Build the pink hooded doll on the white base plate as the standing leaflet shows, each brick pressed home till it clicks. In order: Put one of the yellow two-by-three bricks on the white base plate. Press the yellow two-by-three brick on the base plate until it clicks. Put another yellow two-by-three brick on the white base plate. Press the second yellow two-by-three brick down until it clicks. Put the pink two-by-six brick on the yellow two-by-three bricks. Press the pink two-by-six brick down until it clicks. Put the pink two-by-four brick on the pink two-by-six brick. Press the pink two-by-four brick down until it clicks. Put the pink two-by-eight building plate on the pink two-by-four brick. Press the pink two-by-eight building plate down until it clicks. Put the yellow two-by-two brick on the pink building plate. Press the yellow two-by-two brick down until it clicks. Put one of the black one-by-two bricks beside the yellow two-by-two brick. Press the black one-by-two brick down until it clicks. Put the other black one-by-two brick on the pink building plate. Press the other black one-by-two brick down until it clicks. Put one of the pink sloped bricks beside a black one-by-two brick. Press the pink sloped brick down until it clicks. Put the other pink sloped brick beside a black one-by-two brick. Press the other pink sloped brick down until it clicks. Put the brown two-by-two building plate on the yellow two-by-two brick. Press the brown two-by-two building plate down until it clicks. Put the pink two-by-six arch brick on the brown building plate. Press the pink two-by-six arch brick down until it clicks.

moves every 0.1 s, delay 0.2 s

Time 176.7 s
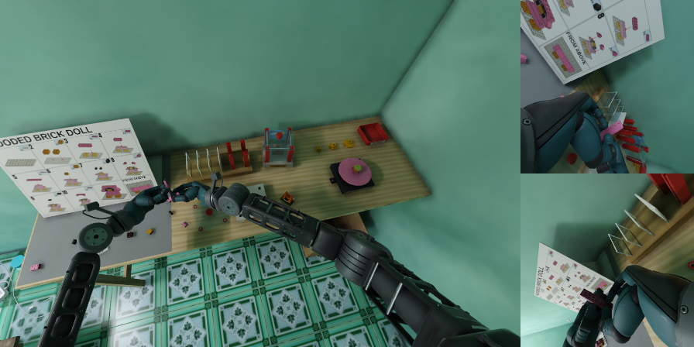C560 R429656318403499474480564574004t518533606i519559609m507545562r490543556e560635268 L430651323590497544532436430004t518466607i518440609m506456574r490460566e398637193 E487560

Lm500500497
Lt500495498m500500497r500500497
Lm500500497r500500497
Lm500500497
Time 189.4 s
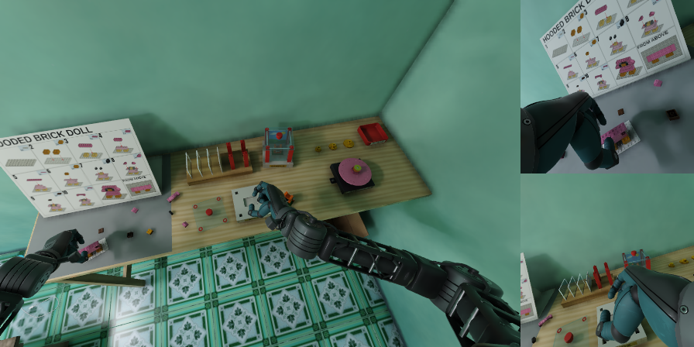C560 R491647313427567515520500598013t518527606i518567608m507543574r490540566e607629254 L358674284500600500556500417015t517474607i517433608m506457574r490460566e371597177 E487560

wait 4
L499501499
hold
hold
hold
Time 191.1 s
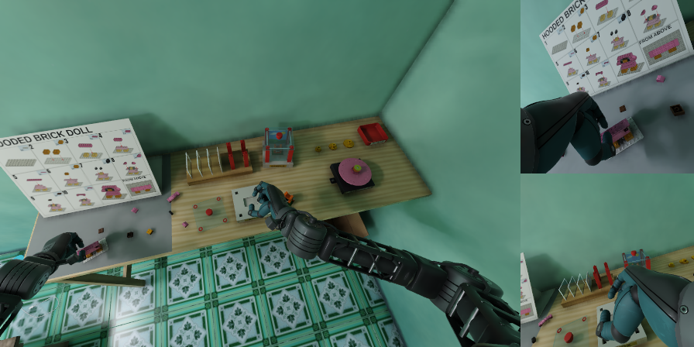C560 R491647313427567515520500598013t518527606i518567608m507543574r490540566e607629254 L355677283500600500555500416001t517465606i518441608m507457574r490460566e371598177 E487560

L502509498t500500499i500502499
L503511496t501498499i501504499m500500498r500500498
L504514495t501497498i501505499m500500497r500500497
L505516494m500500497r500500497
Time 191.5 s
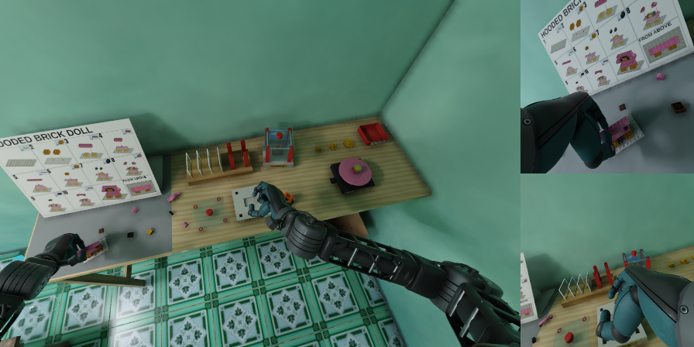C560 R491647313427567515520500598013t518527606i518567608m507543574r490540566e608629254 L355679283500600501555501416000t517465605i519443606m507457574r490460566e372599177 E487560

R502501499 L506519493m500500497r500500497
L507522492i500503501m500500497r500500497
L507526490
L508529489m500500497r500500497
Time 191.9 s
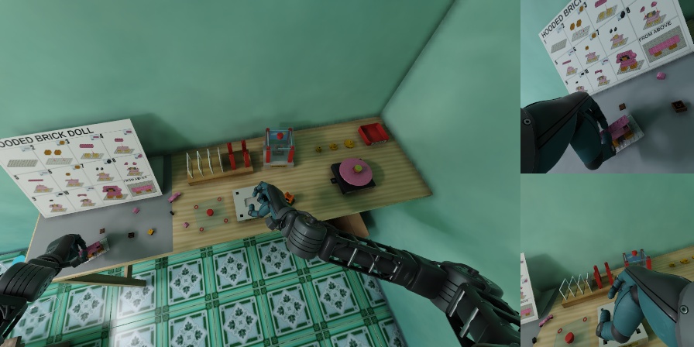C560 R491647313427567515520500598013t518527606i518567608m507543574r490540566e608629253 L355680283499600502555502416000t518465604i519444604m507457571r490460562e373600176 E487560

L508531489
L508531489m500500497r500499497
L508531489
Lm500500497r500499498
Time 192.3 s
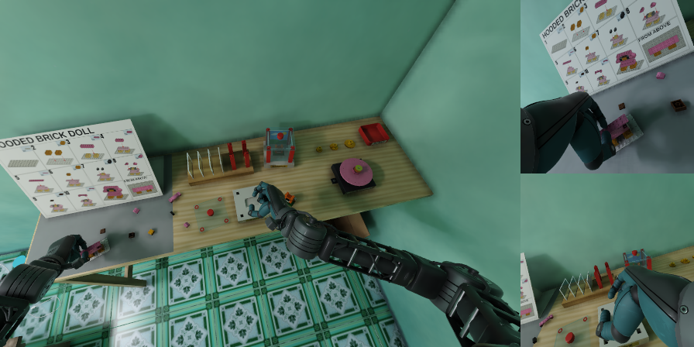C560 R491647313427567515520500598013t518527606i518567608m507543574r490540566e608629253 L355680283499600503555503416000t518464602i519443602m507457567r490460559e374601176 E487560

hold
L508530489
L507526491t500497502m500499499r500499499
L507521492
L506516494
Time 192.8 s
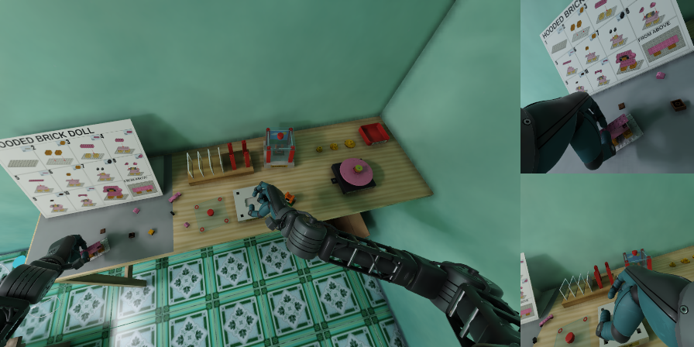C560 R491647313427567515520500598013t518527606i518567608m507543574r490540566e608629253 L355680283499600503555503416000t518464602i519443602m507457564r490458556e373601176 E487560

L505512495
L504508496
L503504498
L503500499m500499499r500499500
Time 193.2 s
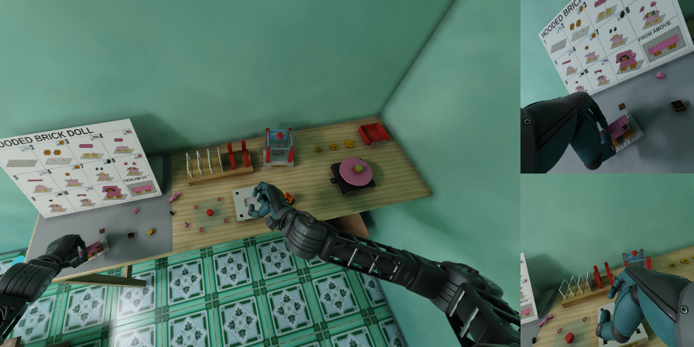C560 R493651311427567515521500598013t518527606i518567608m507543574r490540566e609633251 L356683281500600502554501416000t518465605i519444604m507456563r490458556e374604174 E487560

L502496500
L501494500t500499499i500500501m500500502r500500502
L499493501t500505501i499493501m500501505r500501505
L499494500t499512503i498486502m500503508r500503509
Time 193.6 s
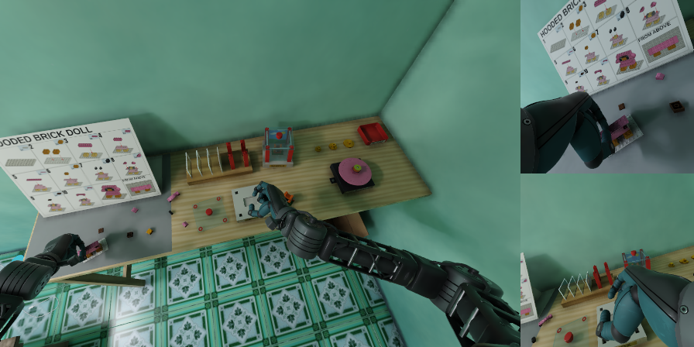C560 R493651311427567515521500598013t518527606i518567608m507543574r490540566e609633251 L357682281500600500555500416000t518462604i519447606m507455563r490457556e373602175 E487560

L500495500i498487501m500501509
L500496500r500501505
L500496500t500503500r500500502
L500496500
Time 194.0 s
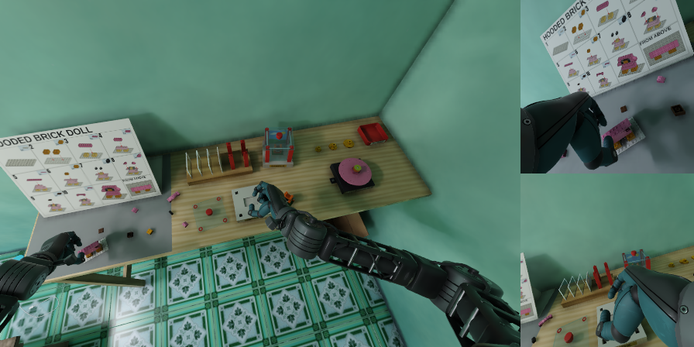C560 R491647313427567515520500598013t518527606i518567608m507543574r490540566e608629254 L355675283500600500555500416013t517473607i517433607m507457573r490460565e371597176 E487560

L500496500
hold
hold
hold
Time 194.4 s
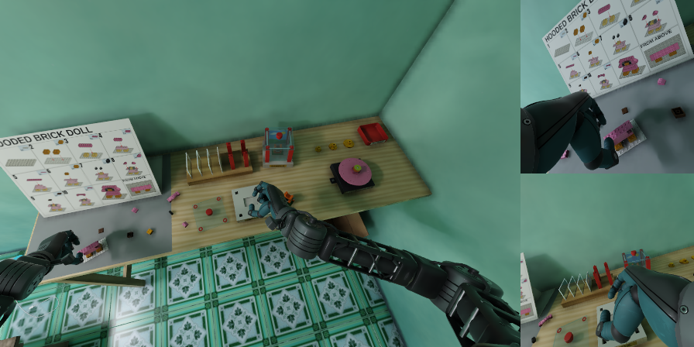C560 R491647313427567515520500598013t518527606i518567608m507543574r490540566e608629254 L355674283500600500555500416015t517474607i517432607m507457574r490460566e370595176 E487560

L501502501501500500500
L503503502501500499500
L504504502
L504505503501499499500
L504506503501499499500
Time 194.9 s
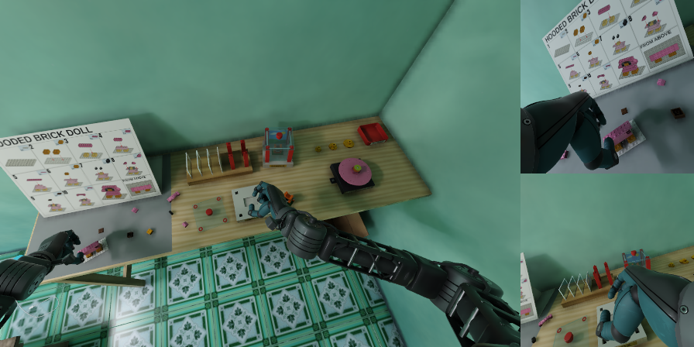C560 R491647313427567515520500598013t518527606i518567608m507543574r490540566e608629254 L356674284501600501555500416015t517474607i517432607m507457574r490460566e371597177 E487560

L504506502501500499500
L502506502
L500507501
L500506500
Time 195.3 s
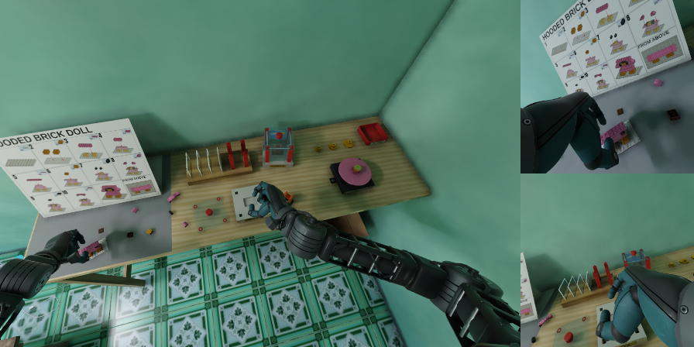C560 R491647313427567515520500598013t518527606i518567608m507543574r490540566e607629254 L357677285502600502555501417015t517474607i517432607m507457574r490460566e372600177 E487560

L500504500
L500503500
L500501500
hold
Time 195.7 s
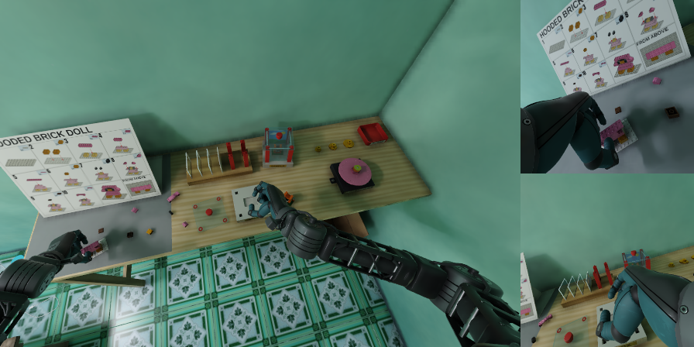C560 R491647313427567515520500598013t518527606i518567608m507543574r490540566e607629254 L357679285502600502555501417015t517474607i517432607m507457574r490460566e373601177 E487560

Lt500495500i500505501
hold
hold
Li501506500
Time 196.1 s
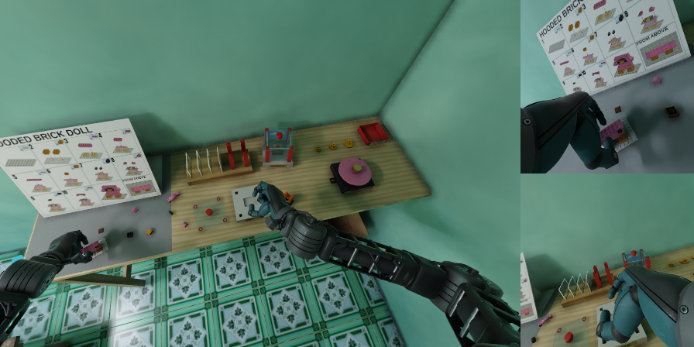C560 R491647313427567515520500598013t518527606i518567608m507543574r490540566e607629254 L357679285502600503555501417010t517471607i517435608m507457574r490460566e373601177 E487560

Lt500499500i501506500
Lt500498500i501506500
Lt500497500i500506500
Lt500496499i500504499
